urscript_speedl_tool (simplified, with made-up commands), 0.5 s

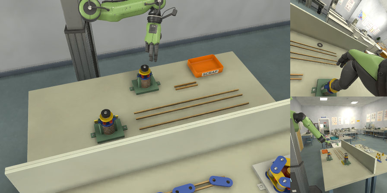R 36 740 977, -1 100 -2, -19 -2 -98, 58, tips 15 10 124, 24 83 126, 6 83 125, -10 40 66. Base. Camera 1749, -1 72 69, 100 1 0

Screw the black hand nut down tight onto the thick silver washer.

halt
